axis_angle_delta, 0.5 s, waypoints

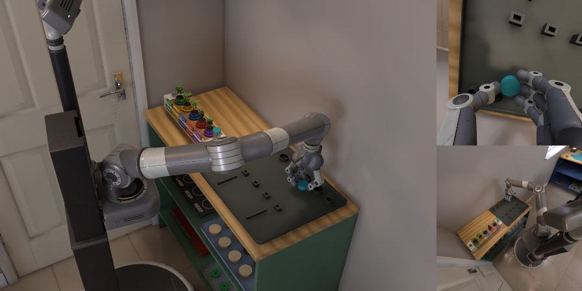R 724 -107 70, -1 2 -100, -37 93 3, 38, tips 0 -29 175, 30 23 177, 0 33 178, -30 23 177. Base. Camera -47 -1231 1309, 27 73 -62, 94 -35 0

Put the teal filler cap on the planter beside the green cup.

position: -2.5 6.3 8.6; rotation: 0.16 -0.10 0.98 3.5; gripper: 2.3; thumb: 0.0 0.7 -0.2; index: 0.0 -0.1 0.0; middle: 0.0 -1.2 -0.2; ring: 0.0 -0.1 0.0
base: 0.0 0.0 0.0
